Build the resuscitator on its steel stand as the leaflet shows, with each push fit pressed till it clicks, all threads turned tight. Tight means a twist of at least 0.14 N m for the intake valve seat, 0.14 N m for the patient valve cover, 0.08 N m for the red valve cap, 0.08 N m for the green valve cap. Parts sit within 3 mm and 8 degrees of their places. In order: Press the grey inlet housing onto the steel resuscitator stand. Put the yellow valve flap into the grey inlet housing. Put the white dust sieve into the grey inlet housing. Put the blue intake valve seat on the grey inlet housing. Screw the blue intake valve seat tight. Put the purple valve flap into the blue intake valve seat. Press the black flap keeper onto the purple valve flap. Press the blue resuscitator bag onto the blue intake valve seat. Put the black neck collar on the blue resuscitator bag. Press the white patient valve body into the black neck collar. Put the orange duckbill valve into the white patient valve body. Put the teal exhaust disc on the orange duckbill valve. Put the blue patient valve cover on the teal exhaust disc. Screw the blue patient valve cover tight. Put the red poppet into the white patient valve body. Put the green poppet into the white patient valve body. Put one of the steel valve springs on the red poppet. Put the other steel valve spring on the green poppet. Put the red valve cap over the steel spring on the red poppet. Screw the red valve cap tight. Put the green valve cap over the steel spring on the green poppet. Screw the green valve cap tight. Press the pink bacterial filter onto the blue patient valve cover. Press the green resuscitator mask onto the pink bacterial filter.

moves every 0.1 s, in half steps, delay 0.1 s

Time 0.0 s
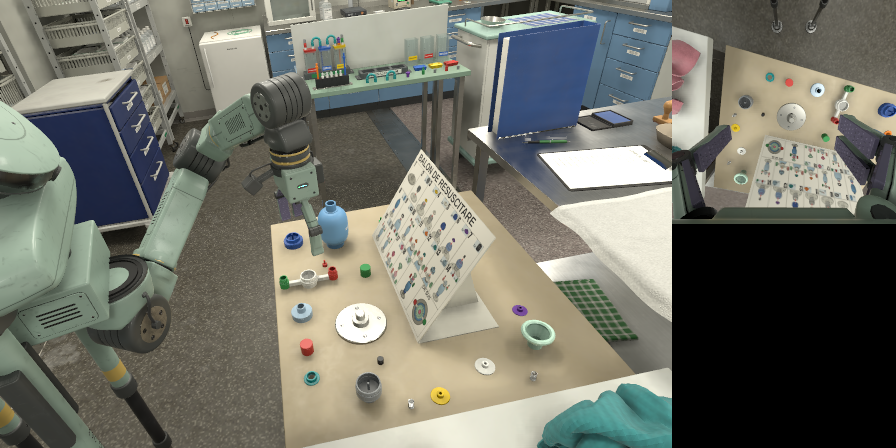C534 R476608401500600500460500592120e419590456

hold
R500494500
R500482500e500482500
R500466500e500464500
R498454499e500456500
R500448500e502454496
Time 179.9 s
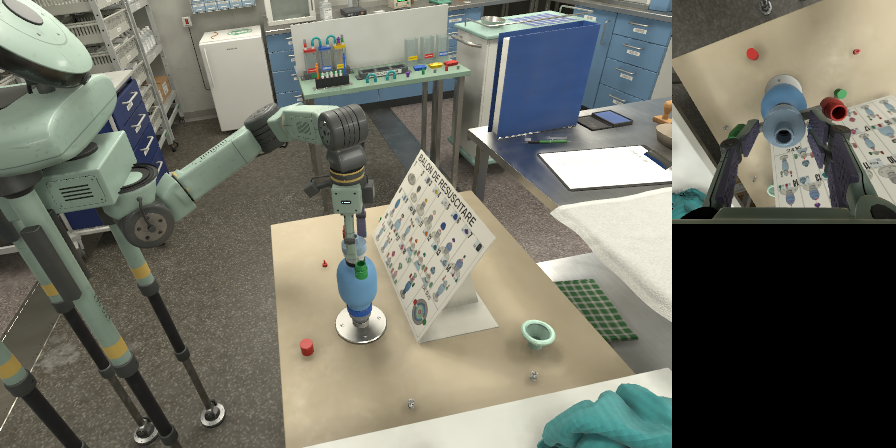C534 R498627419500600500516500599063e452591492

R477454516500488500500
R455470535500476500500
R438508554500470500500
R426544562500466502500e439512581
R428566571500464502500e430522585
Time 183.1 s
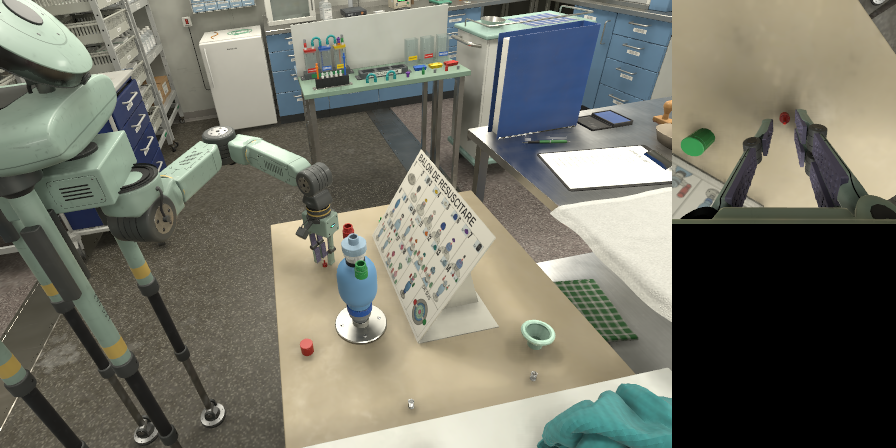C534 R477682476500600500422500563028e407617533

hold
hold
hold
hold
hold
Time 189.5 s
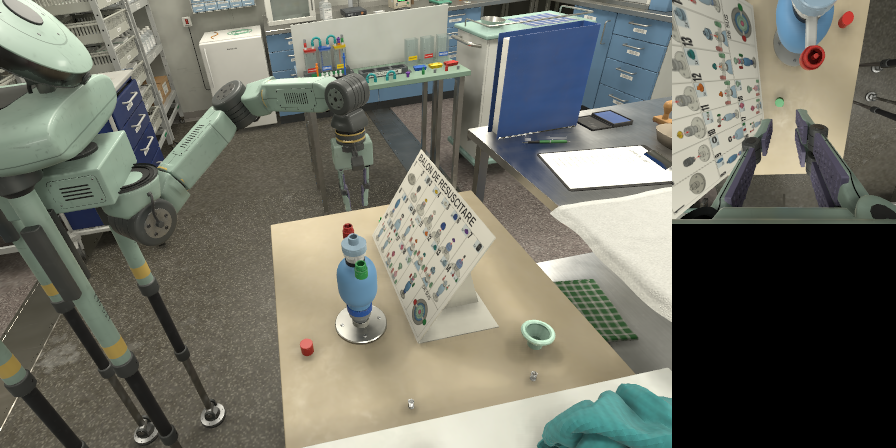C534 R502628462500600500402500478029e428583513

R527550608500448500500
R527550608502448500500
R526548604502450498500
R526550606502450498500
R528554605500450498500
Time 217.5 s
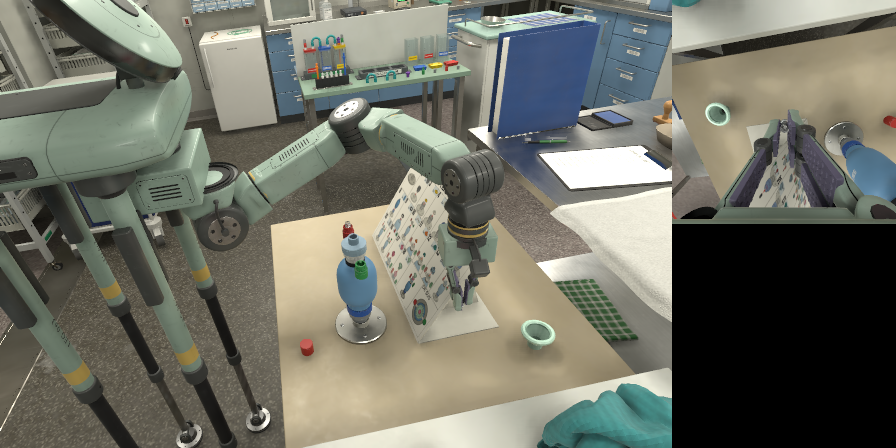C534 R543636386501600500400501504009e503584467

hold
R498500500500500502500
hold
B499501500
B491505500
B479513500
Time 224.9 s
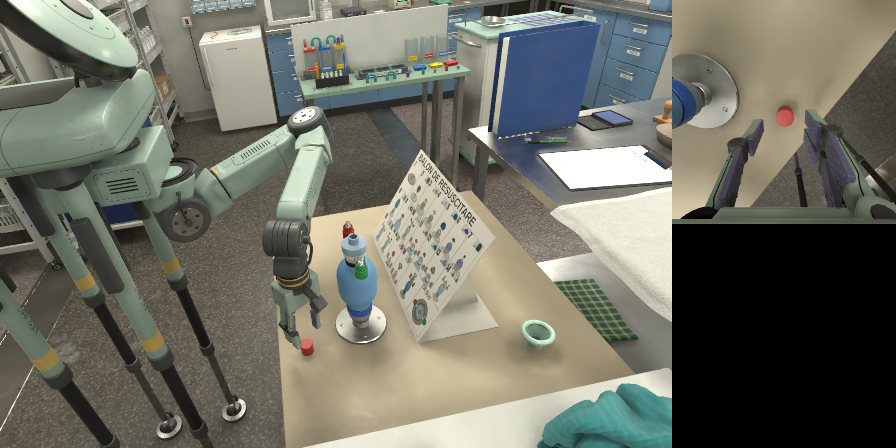C534 R467672402500600500427500432052e477595490

R500500500
R500500500500500500500
hold
R500502500
R500514500
R498526500
R498534500
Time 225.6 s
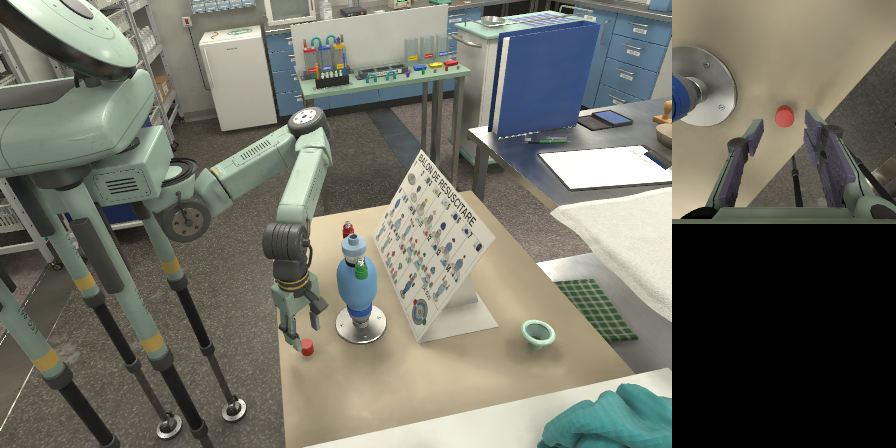C534 R467675402500600500428500430052e477596490

R498536500
R500530500
R500520500
R500510500
hold
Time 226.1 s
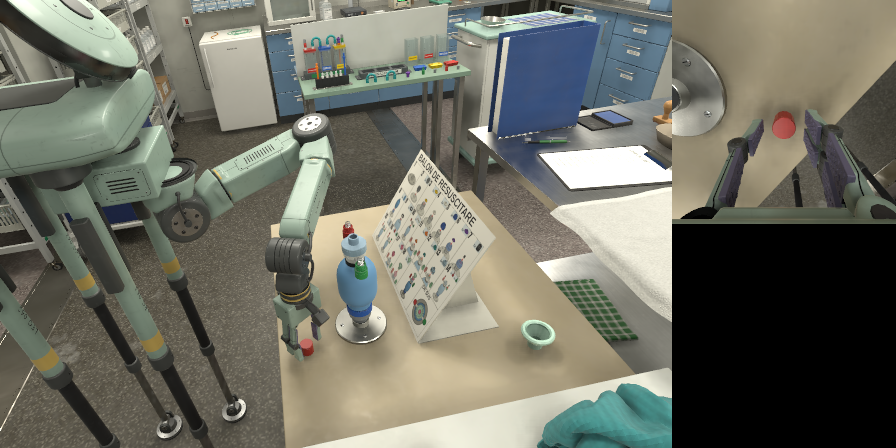C534 R467682402500600500428500430052e479600489

hold
hold
R500500500500500500472
hold
hold
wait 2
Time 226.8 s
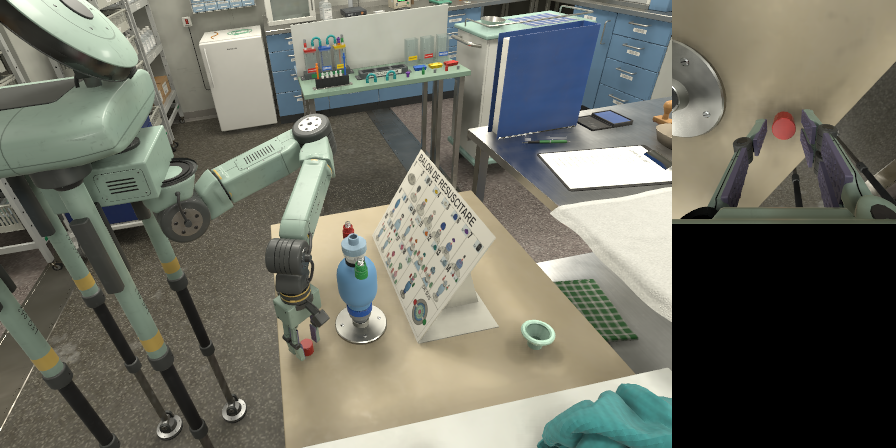C534 R467682402500600500428500430035e479600489

hold
hold
hold
R500500500500500500495
hold
hold
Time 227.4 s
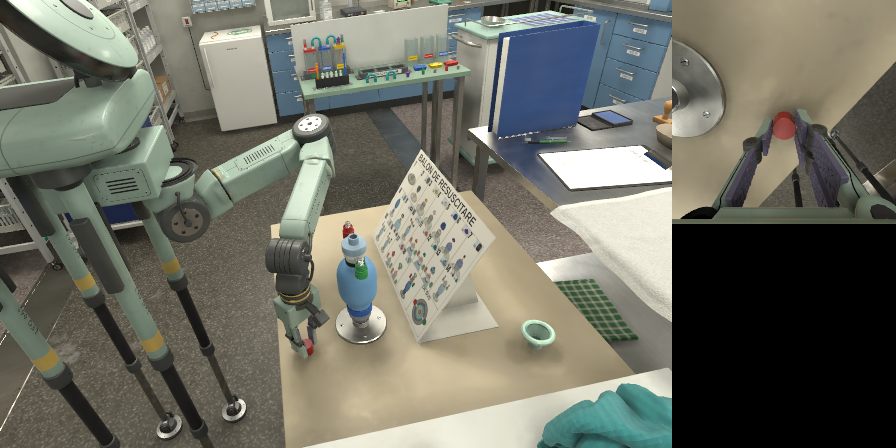C534 R467682402500600500428500430027e479600489

hold
hold
R501476504500478500500
R502448513500454500500
R501422531500436500500
R500408547500430500500e449458558
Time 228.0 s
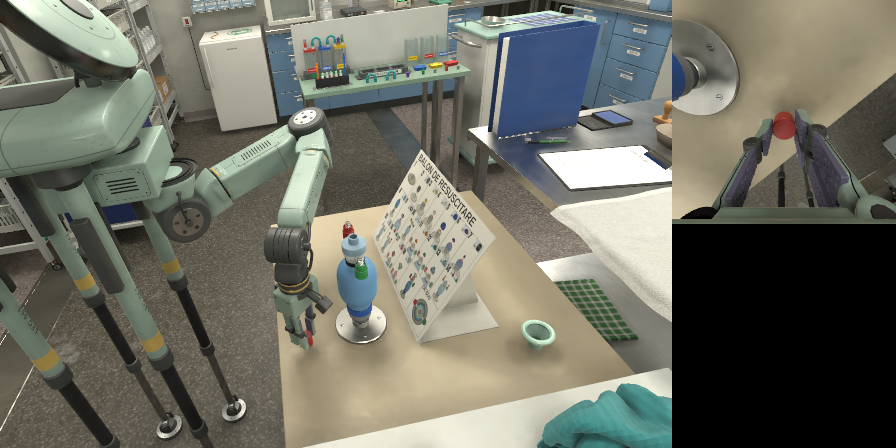C534 R467675404500600500446500416027e477596491

R502402559500428502500e444486574
R504398568502426502500e436484574
R510396571502426502500e436490566
R516396570502426500500e435486556
R533396565502426500500e436468540
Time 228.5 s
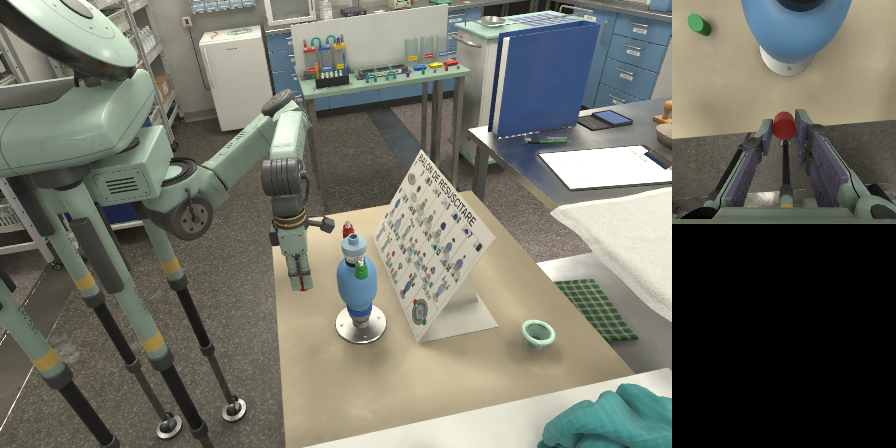C534 R468647421500600499513499401027e461590510

R549396557502426502500
R566404542502426502500e465454502
R582410531502426500500e494468487
R589426524500426500500e504468476
R580452518500428498500e516484476
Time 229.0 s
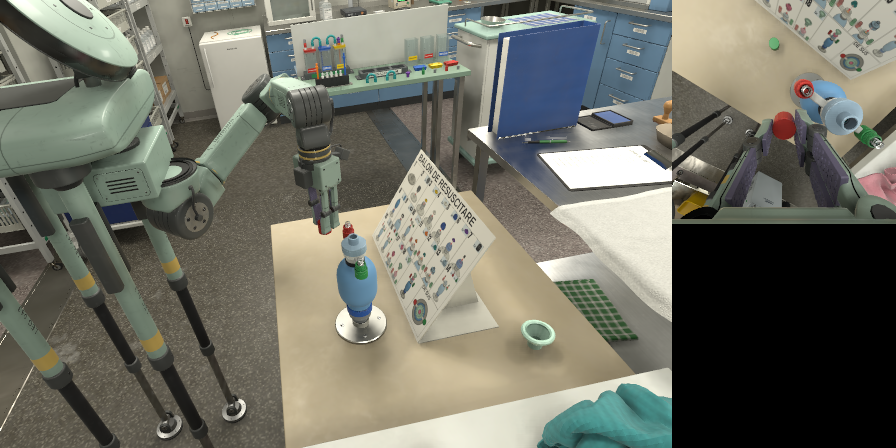C534 R485620433499600499574500433027e449580514

R555486512502438498500e517500487
R530518505502452498500
R512522502500474498500
hold
hold
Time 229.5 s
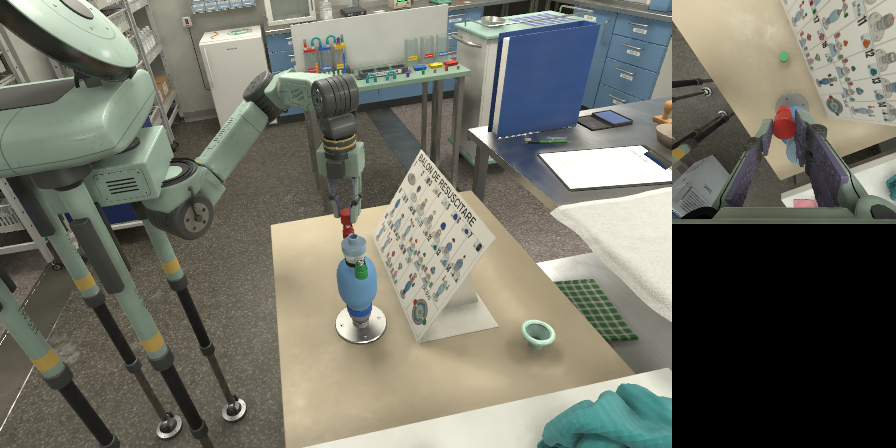C534 R495619436500600500595500470027e451578511

hold
R500502498
R501506496
R500510498
R500510500
R500510500
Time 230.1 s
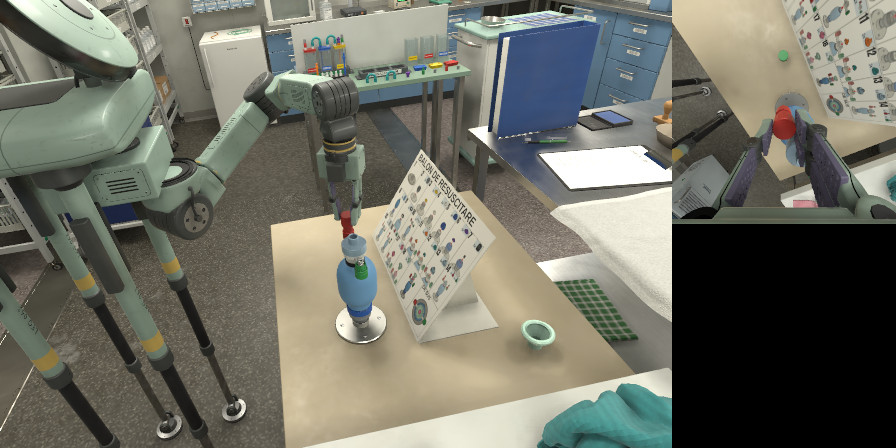C534 R496621435500600500595500470027e451578512

R500510500
R500510500
R500510500
hold
R500506500
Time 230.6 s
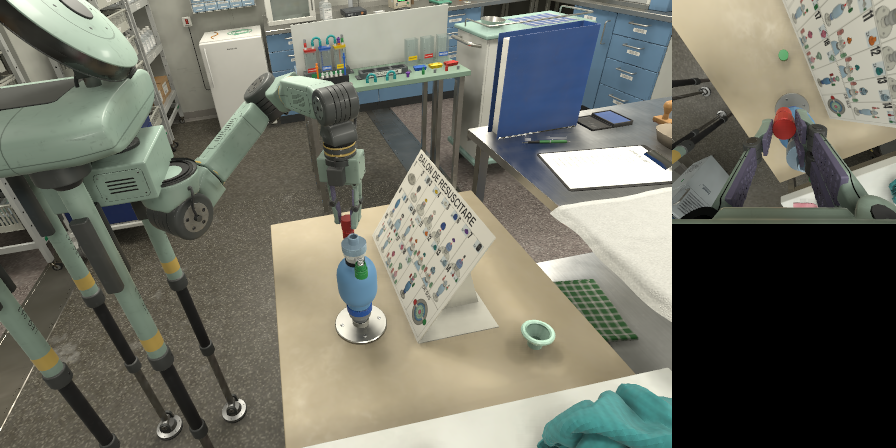C534 R495623435500600500595500470027e451579512

hold
hold
R502504498500548500500
R502504500500594500500
R502504500500612500500e536560502
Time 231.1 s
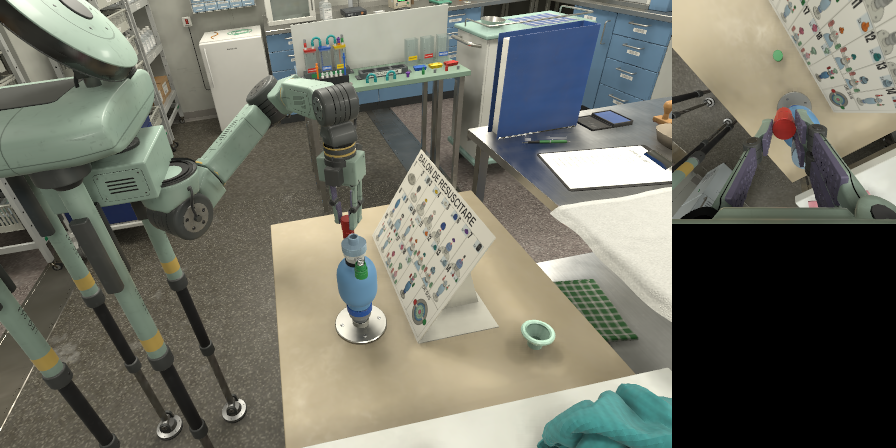C534 R495623435500600500585500448027e452581512

R500504500500614500500e522536500
R500504498500614500500e512518500
R500504500500612500500e504506501
R502504500500614500500e498496500
R502504500500616500500e502506498
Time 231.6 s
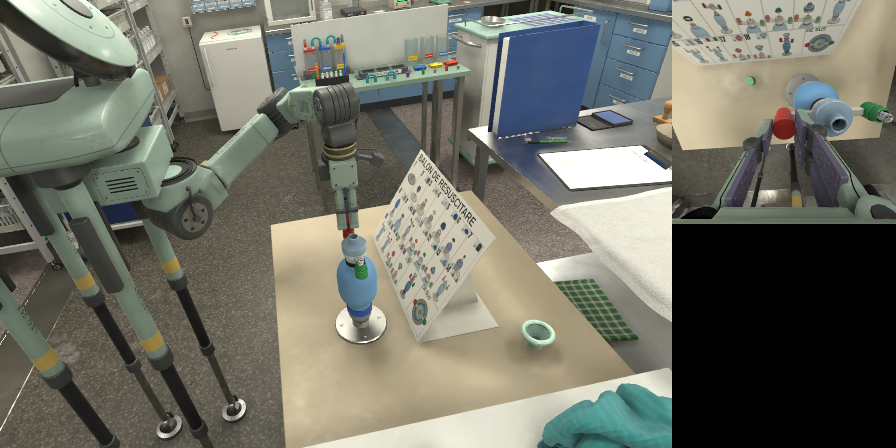C534 R496623435500600500496500400027e457589513

R500504500500612500500e502504498
R502504498500612500500e498494500
R502504498500614500500e500496498
R500504500500612500500e500500500
R500504500500612500500e500502500
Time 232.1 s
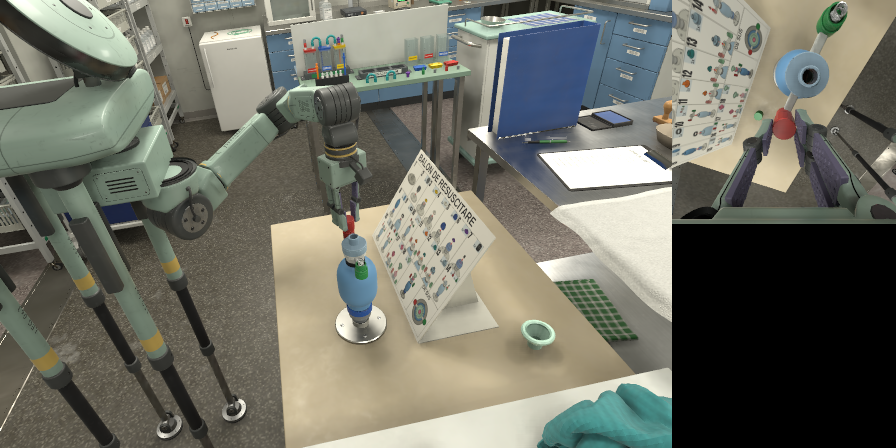C534 R496623435500600500407500464027e457589513

R500502498500614500500e504504499
R502502498500614500500e500498498
R500502498500614500500e502502498
R500502498500612500500e502504500
R500502498500612500500e498494500
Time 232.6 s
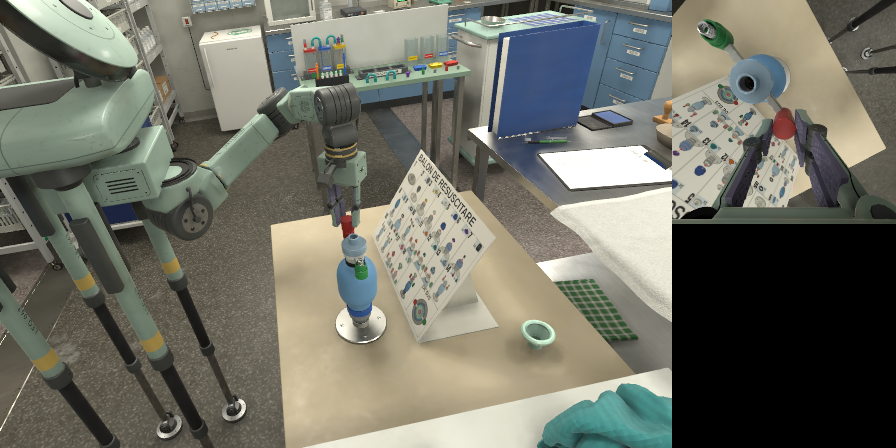C534 R496623435500600500417500556027e457589512

R500502500500614500500e502502500
R500502500500614500500e502504500
R500502498500610500500e496494501
R500502498500612500500e502502498
R500500500500612500500e502504500
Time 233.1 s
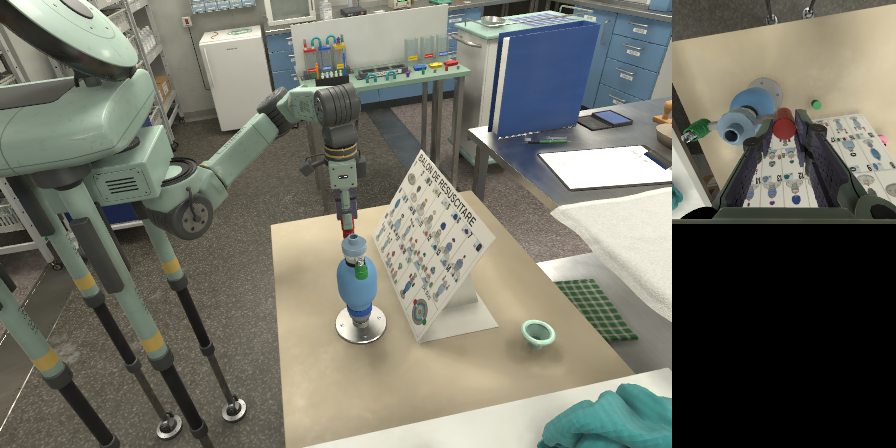C534 R496623435500600500509500600027e457589512

R500500500500604500500e506512501
R500500500500566500500
R500500500500522500500
hold
hold
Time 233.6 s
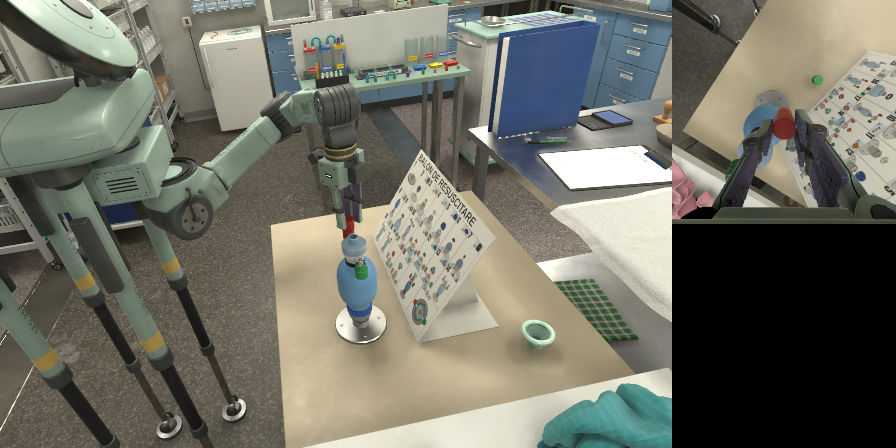C534 R496623435500600500565500576027e459591512

R500500500500500500510
hold
hold
hold
R500500500500490500500
R502500500500450500500
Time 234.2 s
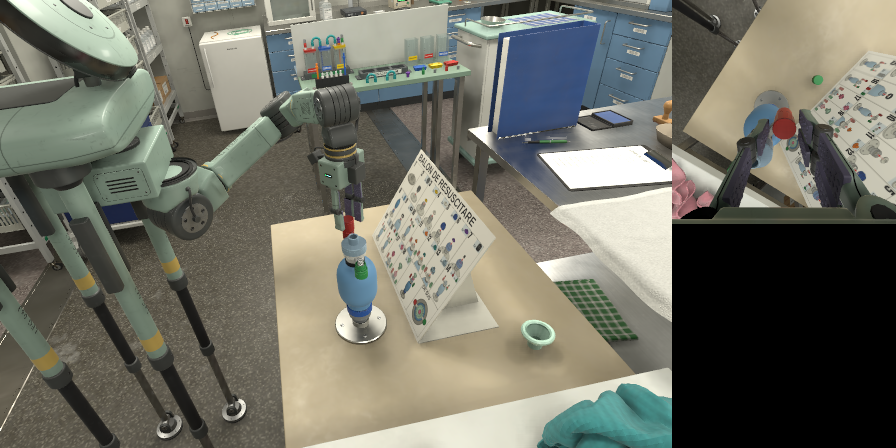C534 R496623435500600500565500576037e459591512

R502500500500408500500e471454501
R500500500500388500500
R500500500500386500500e476464500
R500500500500384500500e486480500
R500500500500384500500e496494501
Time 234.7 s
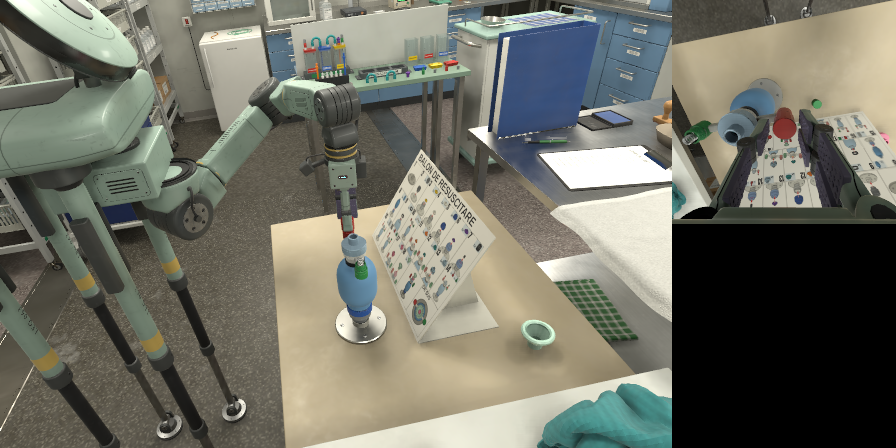C534 R496623435500600500490500600037e453582512

R500500500500386498500e502504502
R500500500500386498500e500502502
R500500500500386500500e496496501
R500500502500382500500e500502502
R500500502500382500500e500504502
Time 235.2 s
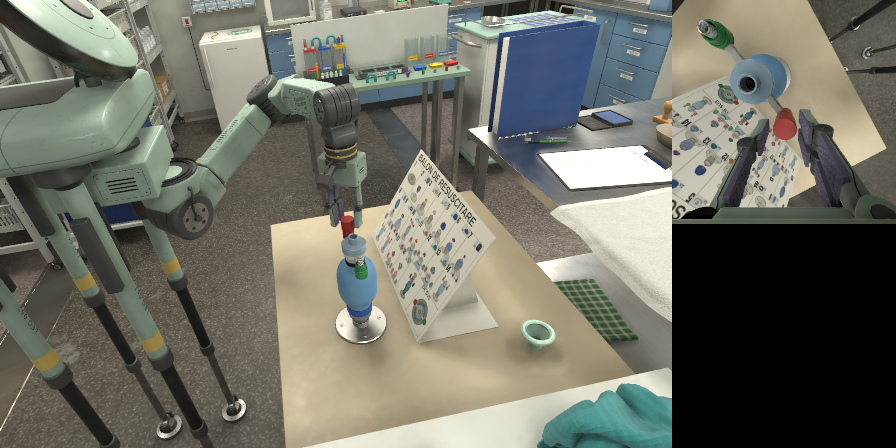C534 R496624435500600500404500526037e452581512

R500500500500384500500e496496501
R500500500500386500500e500500500
R500500500500382500500e502504502
R500500500500384500500e498498502
R500500500500384500500e498498502
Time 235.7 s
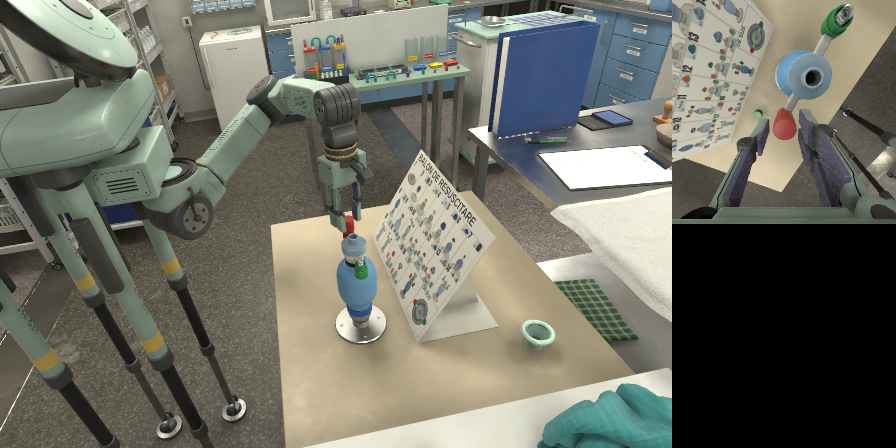C534 R496624435500600500425500434037e452581512

R498500500500384500500e500502500
R500500500500382500500e498498500
R500500500500384500500e496494499
R500500500500384500500e502502500
R500500500500386500500e508512501
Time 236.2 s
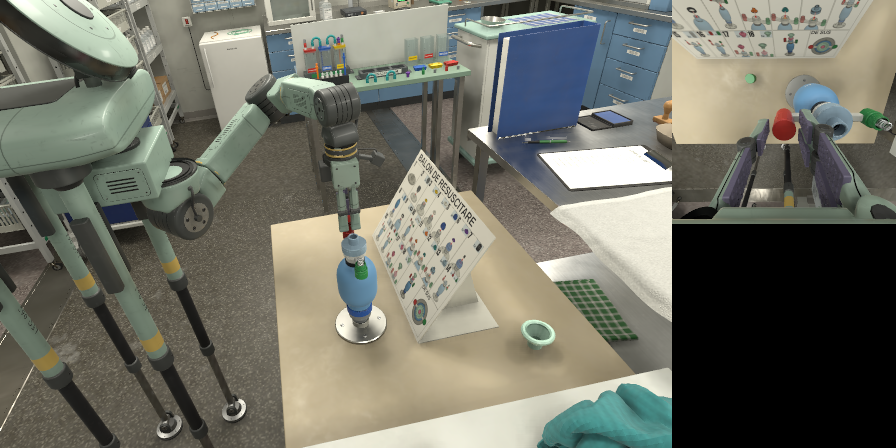C534 R496624435500600500526500403037e452580512

R500500498500386500500e504504499
R498500498500386500500e498494498
R498500500500392500500
R500500502500430500500e487478496
R500500500500476500500
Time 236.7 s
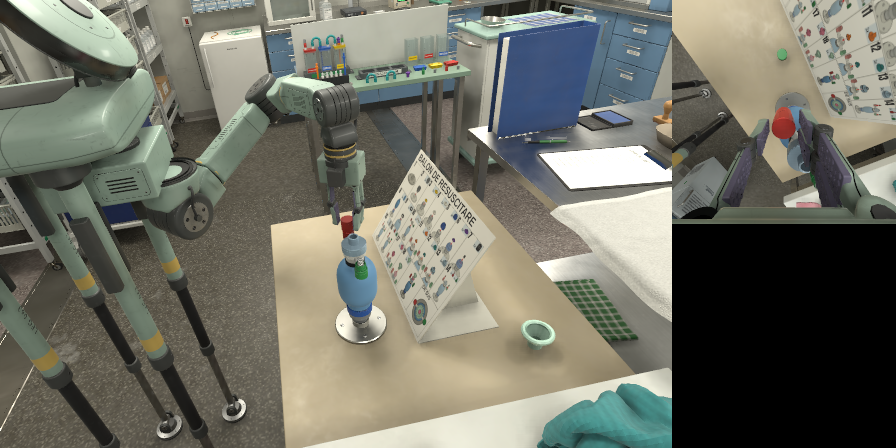C534 R495624435500600500597500476037e451578512

hold
hold
R500498500500502500486
hold
R500500500500500500500
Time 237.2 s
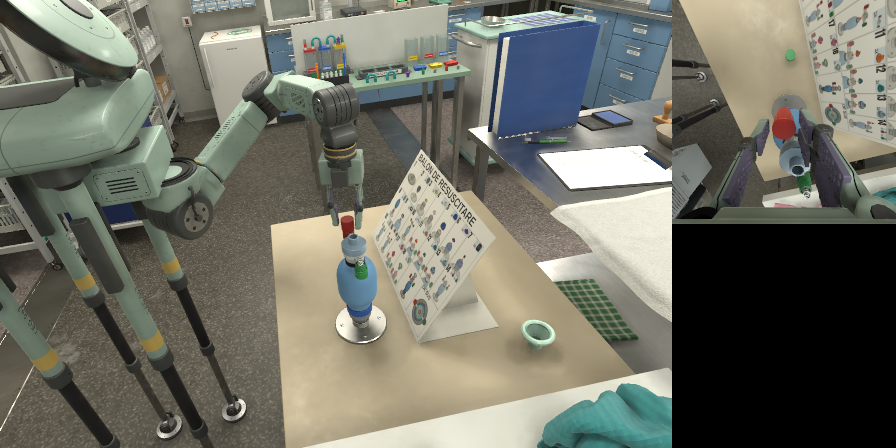C534 R495623435500600500599500486035e450578512

hold
hold
hold
R502500500500508500495
R502500500500548500500
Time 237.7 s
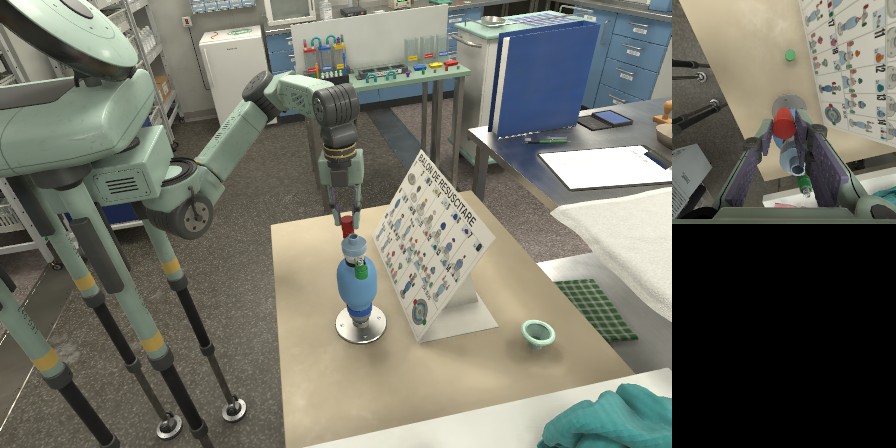C534 R495623435500600500599500486027e451578512

R500500500500592500500
R500500500500612500500
R500502500500618500500
R500502500500616500500e516526499
R502500500500616500500e500500500
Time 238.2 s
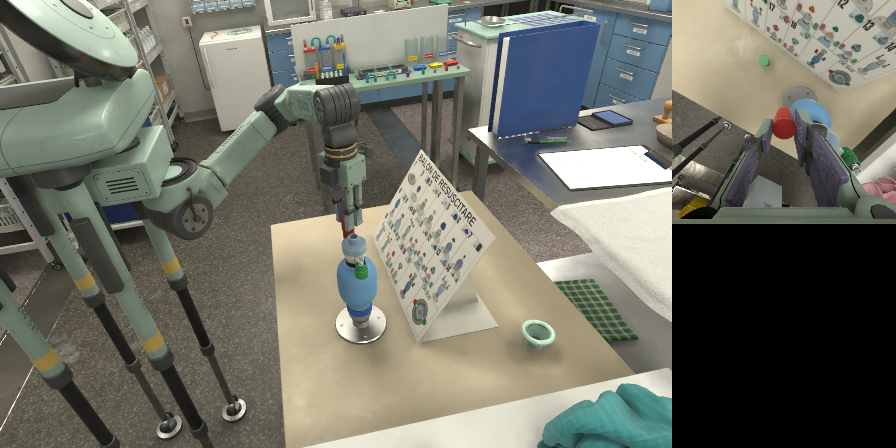C534 R496623435500600500559500419027e457588513

R502500500500614500500e502504500
R500500500500614500500e502506502
R500500500500618500500e498496502
R502500500500614498500e498496500
R502500500500614500500e500500500
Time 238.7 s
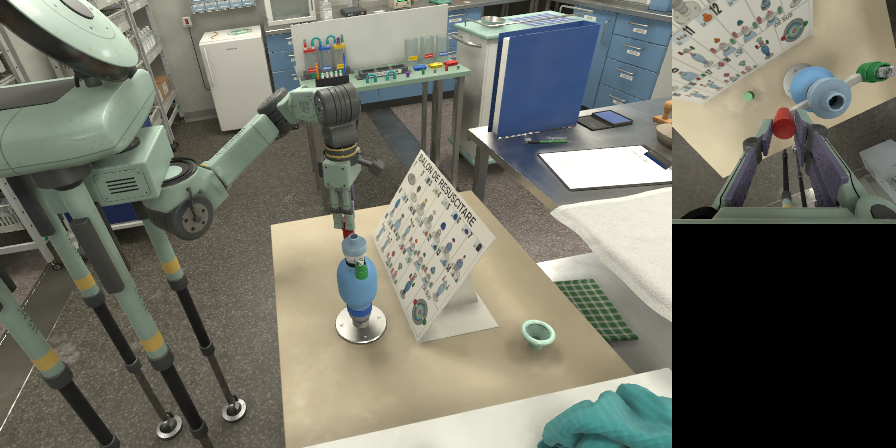C534 R496624435499600500455500411027e457589513

R502500500500618500500e498496500
R500500498500616500500e502504500
R500500498500614500500e502504500
R500500498500618500500e498496502
R500500500500616500500e498498502
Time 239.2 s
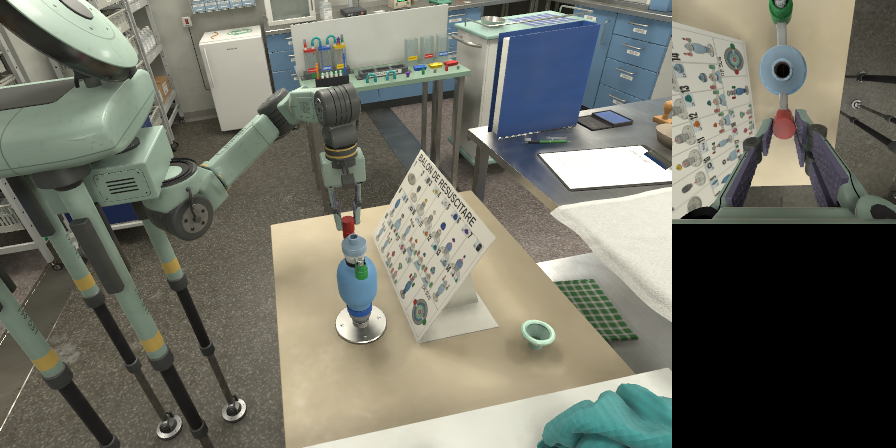C534 R496624435500600500400500499027e458589512

R500500500500616500500e500502500
R500500498500616500500e500502502
R500500498500616500500e502502500
R500500500500616500500e500500500
R500500500500614500500e496494501
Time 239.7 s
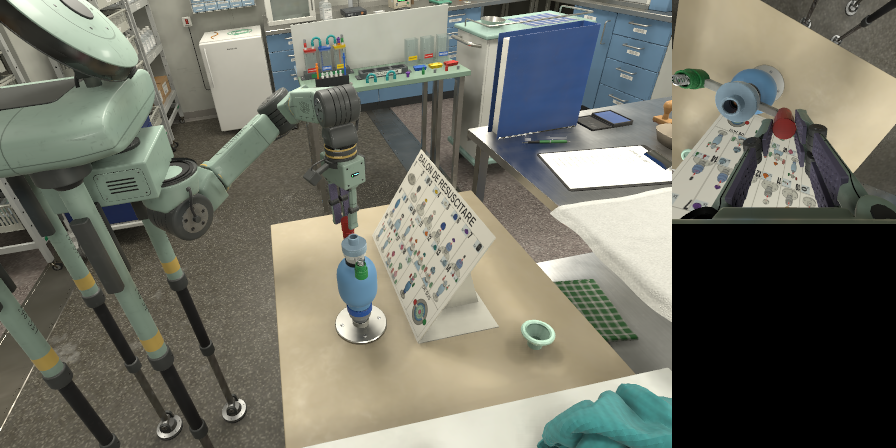C534 R496624435500600500464500593027e458589512

R500500500500614500500e502504500
R500500500500618500500e502504500
R500500500500610500500e509512497
R500500500500568500500
hold
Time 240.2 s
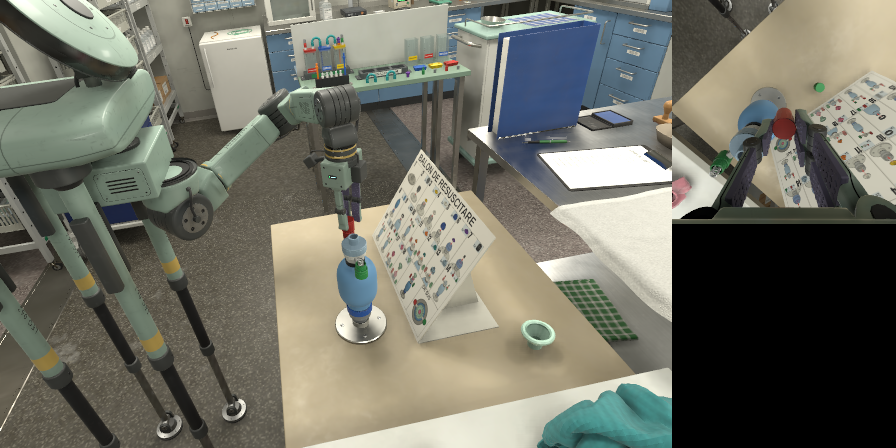C534 R496624435500600500555500584027e458590512

R500500500
R500500500500500500500
hold
R500500500500500500510
hold
hold
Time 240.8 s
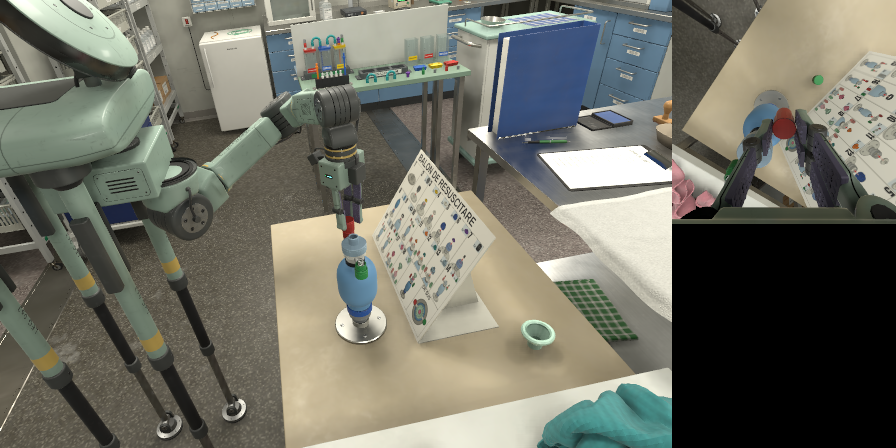C534 R496624435500600500564500577030e459592512

hold
R500500500500492500500
R500500500500450500500
R500500500500408500500e471452501
R500500500500390500500
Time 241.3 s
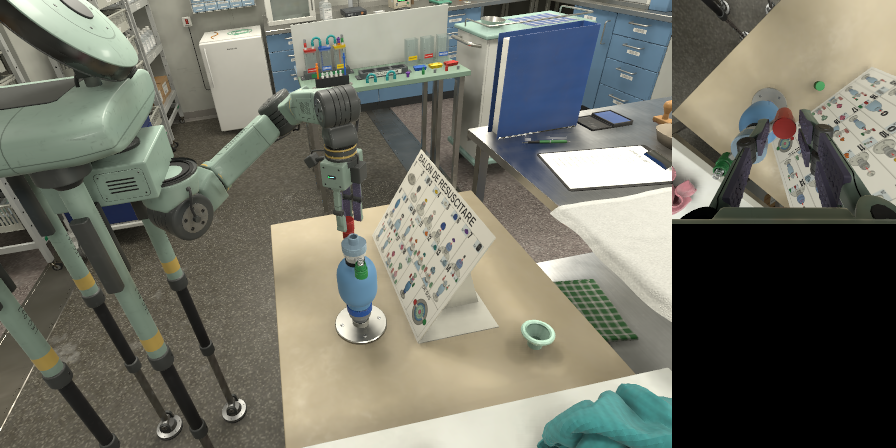C534 R496624435500600500542500591037e458590512

R500498500500384500500e470454499
R502498500500384500500e484476499
R502500500500384500500e498498502
R500500500500384500500e500502502
R500500500500384500500e496496501
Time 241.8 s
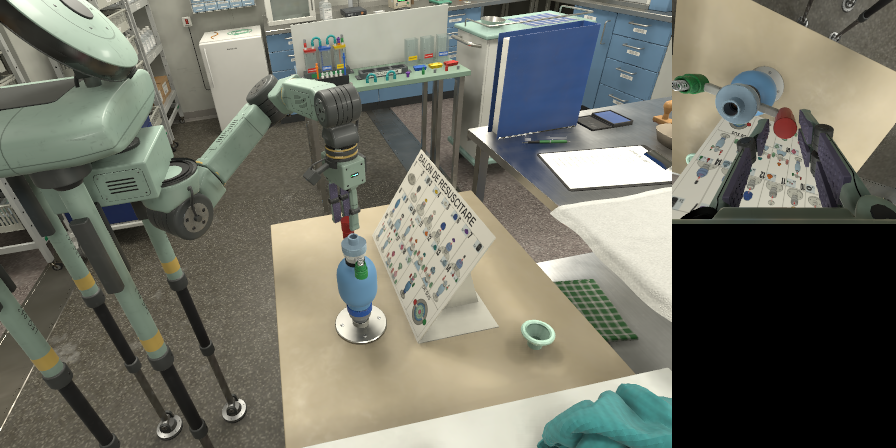C534 R496624435500600500439500580037e453581512

R500500502500384500500e498500502
R500500502500384500500e502506502
R500500500500384500500e498498502
R500500500500386500500e498496500
R498500500500384500500e502502500
